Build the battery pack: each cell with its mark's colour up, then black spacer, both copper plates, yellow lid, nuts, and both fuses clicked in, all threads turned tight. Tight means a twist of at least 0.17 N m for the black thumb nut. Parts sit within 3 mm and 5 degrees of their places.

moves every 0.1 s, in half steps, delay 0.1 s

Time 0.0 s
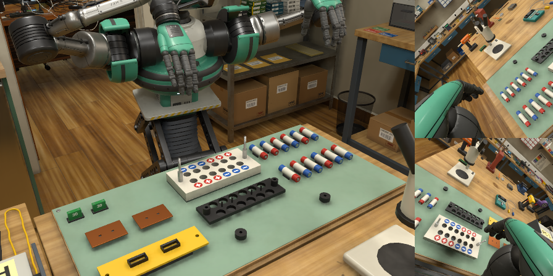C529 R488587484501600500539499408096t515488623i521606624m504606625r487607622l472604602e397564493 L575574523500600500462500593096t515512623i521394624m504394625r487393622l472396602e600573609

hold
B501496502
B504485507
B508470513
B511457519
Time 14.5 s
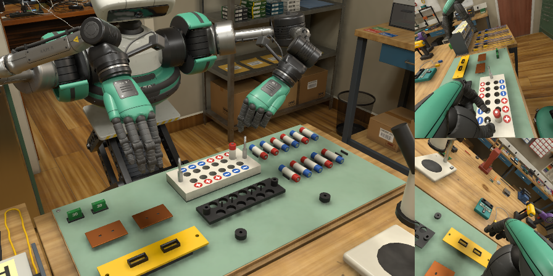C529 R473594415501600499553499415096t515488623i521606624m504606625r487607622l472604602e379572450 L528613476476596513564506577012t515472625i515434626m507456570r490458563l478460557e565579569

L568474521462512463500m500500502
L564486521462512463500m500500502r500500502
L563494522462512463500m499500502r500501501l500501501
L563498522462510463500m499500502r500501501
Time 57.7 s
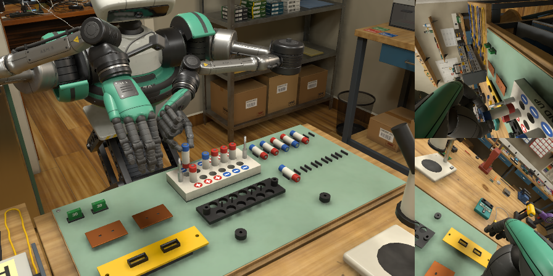C529 R473594414501600499553499415096t515488623i521606624m504606625r487607622l472604602e379572450 L486621458542555428586501552005t515466625i515437625m506456565r490458558l479459553e560597546

hold
hold
hold
hold
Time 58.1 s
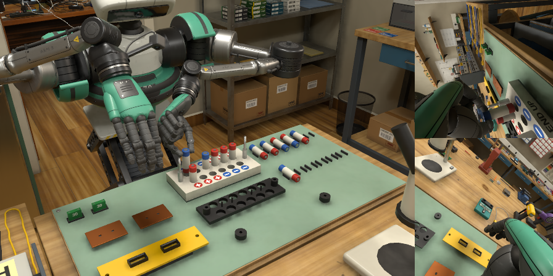C529 R473594414501600499553499415096t515488623i521606624m504606625r487607622l472604602e379572450 L486622458542555428586501552005t515466625i515437625m506456566r490458558l479459553e560597546

hold
hold
L500498500
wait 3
L500500500496500498500
L499502502494500495500
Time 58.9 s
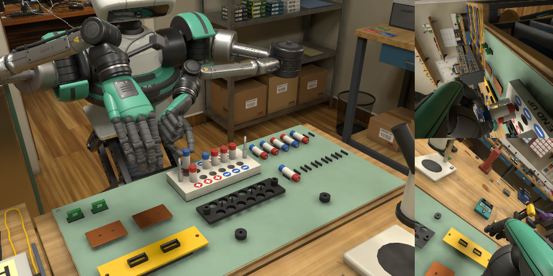C529 R473594414501600499553499415096t515488623i521606624m504606625r487607622l472604602e379572450 L486622457543554428586502552005t515466625i515437625m506456566r490458558l479459553e560597546

L499504502
L500506500
L500508500
L500512500
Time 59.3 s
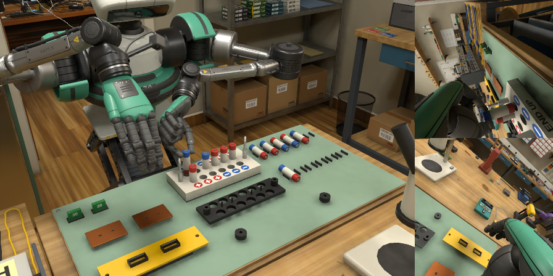C529 R473594414501600499553499415096t515488623i521606624m504606625r487607622l472604602e379572450 L486623457544552427586501552005t515466625i515437625m506456566r490458558l479459553e560598546

L500518500
L500522500
L499520502
L499516502
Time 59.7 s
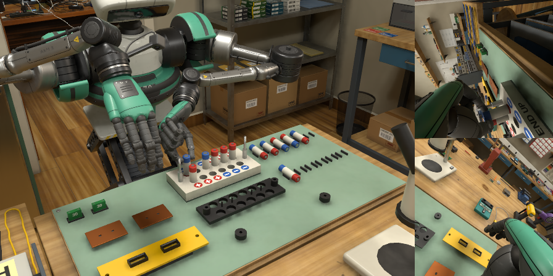C529 R473594414501600499553499415096t515488623i521606624m504606625r487607622l472604602e379572450 L486627457544552427586501552005t515466625i515437625m506456566r490458558l479459553e560601547

L499510502
hold
hold
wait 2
Lt500496499i500504499m500500501
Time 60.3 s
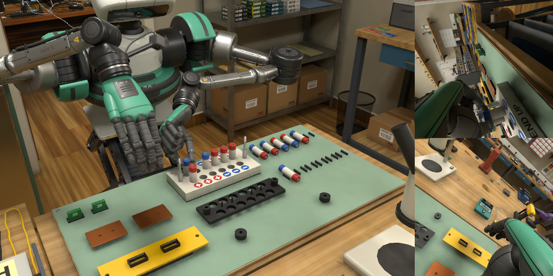C529 R473594414501600499553499415096t515488623i521606624m504606625r487607622l472604602e379572450 L486629458544552427586501552005t515466625i515437625m506456566r490458558l479459553e560602547

Lt500499500i500501500m500500501
Lt500501500i500499500m500500499
Lt500501500i500499500m500500499
Lt500502500i500498500
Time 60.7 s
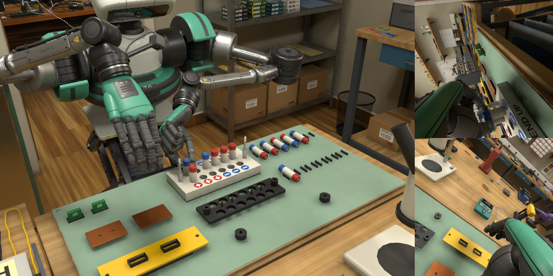C529 R473594414501600499553499415096t515488623i521606624m504606625r487607622l472604602e379572450 L486629458544552427586501552007t515468625i515435626m506456565r490458558l479459553e560602547

Lt500503500i500498500
Lt500503500i500498500m500500501
Lt500504500i500500499m500499503r500500502l500501502
Lt500502500i500501500m500500504
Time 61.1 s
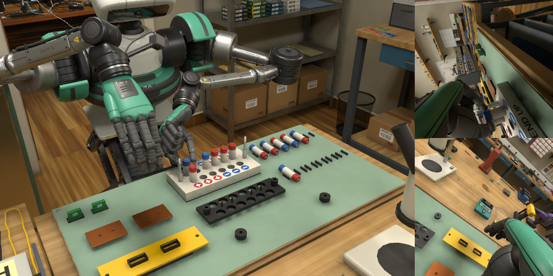C529 R473594414501600499553499415096t515488623i521606624m504606625r487607622l472604602e379572450 L486629458544552427586501552012t515471625i515433625m506456566r490458559l479460553e560602547

Lm500500504r500503504l501502503
L503494499t500500499r500502504l501502503
L520468496m500500502e511470514
L543442495m500500502r500500502l500500502
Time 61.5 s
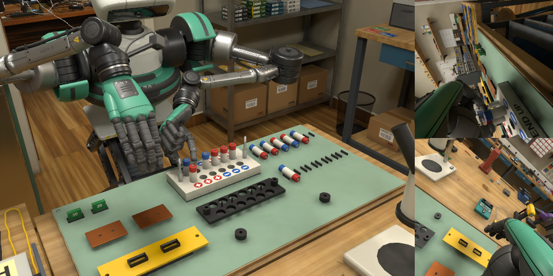C529 R473594414501600500553499415096t515488623i521606624m504606625r487607622l472604602e379572450 L488626457544552427586501552012t515472624i515434626m506456570r490460563l479462557e561599548

L569440492m500500502r500500502
L589454493m500500502
L597468506m500500502l500499501
L598476524498500499500r500499501
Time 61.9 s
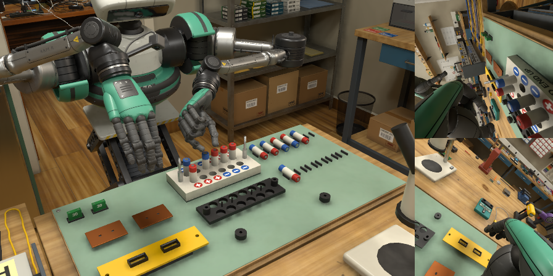C529 R473594414501600500553499415096t515488623i521606624m504606625r487607622l472604602e379572450 L505616456544552427586501552012t515472624i515434626m506456573r490460565l479462559e565592563

L589488545m500500502
L585494558
L581498565
L581500567501498498500
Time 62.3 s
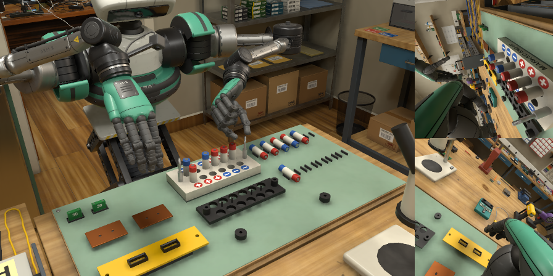C529 R473594414501600500553499415096t515488623i521606624m504606625r487607622l472604602e379572450 L524614467544551426586501552012t515472624i515434626m507456574r490460566l479461559e565590588

L579500566
L581500565501500498500
L581500567
L578504568e452504588
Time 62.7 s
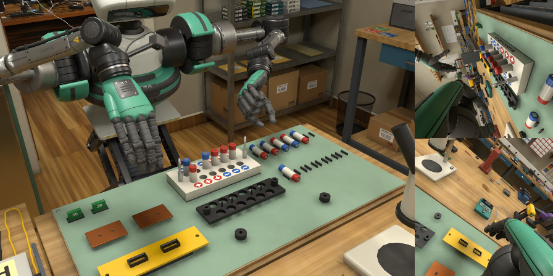C529 R473594414501600500553499415096t515488623i521606624m504606625r487607622l472604602e379572450 L541614481545550426585501552012t515472624i515434626m507456574r490460566l479461559e557590611

L573510568
L568520570
L558536571
L547548568
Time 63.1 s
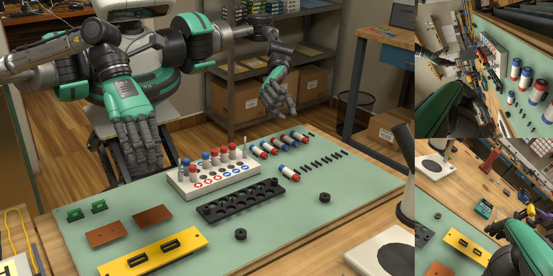C529 R473594414501600500553499415096t515488623i521606624m504606625r487607622l472604602e379572450 L556619496546550427585500553012t515472624i515434626m507456574r490460566l479461559e545592626

L530560564
L521568562
L515572559
L512570553
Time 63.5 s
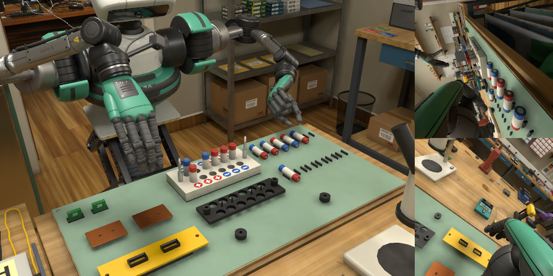C529 R473594414501600500553499415096t515488623i521606624m504606625r487607622l472604602e379572450 L561632509546550427585500553012t515472624i515434626m507456574r490460566l479461559e534596635

L505544534
L501516512500500500500
hold
hold
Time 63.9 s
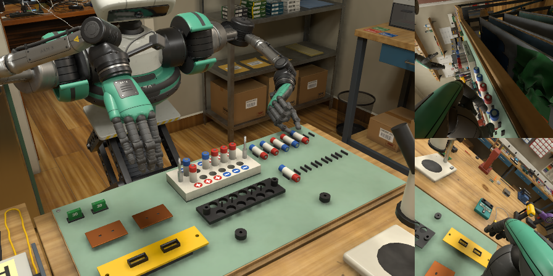C529 R473594414501600499553499415096t515488623i521606624m504606625r487607622l472604602e379572450 L562638513546550427585500553012t515472624i515434626m507456574r490460566l479461559e531599637

L502514501501500498500
L502526501501498498500
L502520501
L500508500
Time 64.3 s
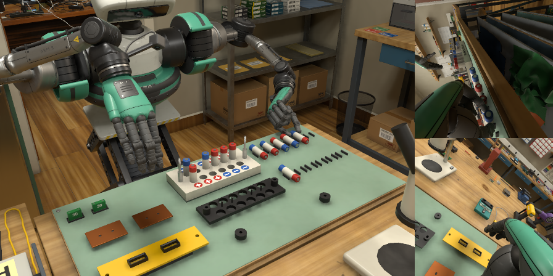C529 R473594415501600499553499415096t515488623i521606624m504606625r487607622l472604602e379572450 L562642514547550427584499554011t515472624i516435626m507456574r490460566l479461559e531599637

hold
hold
hold
Li499499499
